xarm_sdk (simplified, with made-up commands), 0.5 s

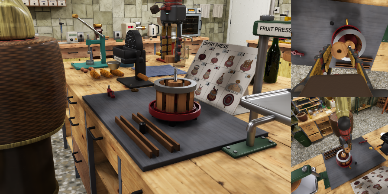R 544 -271 1077, 1 1 -100, 0 -100 -1, 51. Base. Camera -99 -1048 1234, 53 79 -31, 83 -56 0
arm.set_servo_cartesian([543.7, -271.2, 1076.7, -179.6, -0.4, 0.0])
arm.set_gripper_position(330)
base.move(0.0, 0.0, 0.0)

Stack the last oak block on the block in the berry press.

arm.set_servo_cartesian([527.0, -318.1, 1070.5, -179.9, 0.0, 0.0])
arm.set_gripper_position(271)
base.move(-0.1, -0.1, 0.0)
